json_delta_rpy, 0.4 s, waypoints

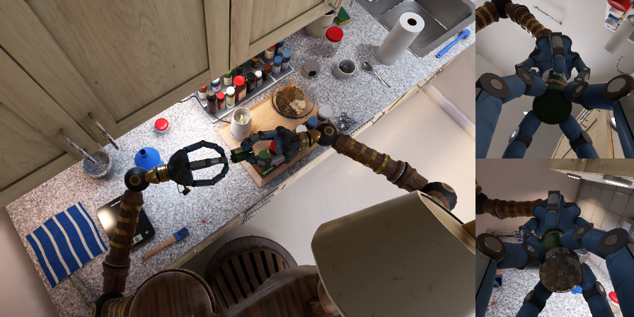R 476 -34 331, -1 100 0, 86 1 -52, 35, tips 0 -27 177, 34 -11 180, 18 28 178, -20 11 174. L 479 57 330, 0 -100 0, 26 0 -97, 38, tips 0 29 178, 32 5 180, 7 -29 178, -25 -4 177. Base. Camera 131 127 1333, 32 -12 -94, -25 -97 3

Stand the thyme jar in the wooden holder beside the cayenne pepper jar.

{"right": {"position": {"x": 2.4, "y": -2.2, "z": -0.4}, "rotation": {"roll": -0.4, "pitch": 1.6, "yaw": -0.9}, "grip": 0.38, "thumb": {"thumb_x": 0.0, "thumb_y": -20.6, "thumb_z": 2.5}, "index": {"index_x": 12.3, "index_y": 12.9, "index_z": -1.8}, "middle": {"middle_x": -18.5, "middle_y": 19.7, "middle_z": 0.9}, "ring": {"ring_x": -27.8, "ring_y": -12.8, "ring_z": 5.3}}, "left": {"position": {"x": -1.1, "y": 0.3, "z": 0.8}, "rotation": {"roll": 0.1, "pitch": -0.8, "yaw": -0.4}, "grip": 0.12, "thumb": {"thumb_x": -1.0, "thumb_y": -30.0, "thumb_z": -18.0}, "index": {"index_x": -45.9, "index_y": -3.6, "index_z": -32.1}, "middle": {"middle_x": -2.1, "middle_y": 41.9, "middle_z": -27.9}, "ring": {"ring_x": 35.2, "ring_y": 1.3, "ring_z": -22.9}}, "base": {"forward": 0.2, "left": -0.8, "turn_left": 0.0}}
